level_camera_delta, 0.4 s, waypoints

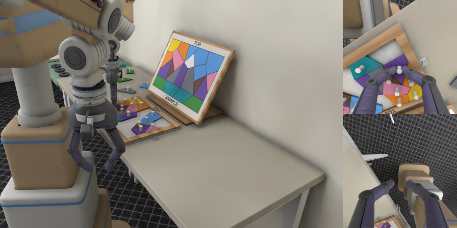R -143 372 496, 0 100 0, -100 0 -8, 23, tips 0 -20 146, 0 20 146. L -216 495 1073, 0 100 1, -11 -1 99, 8, tips 0 12 146, 0 -13 147. Base. Camera 528, 1 45 89, 100 -2 0

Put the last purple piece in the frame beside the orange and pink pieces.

R500500501500499500500t500500500i500500500 L500499500500501500515t500510500i500491500 B500500499
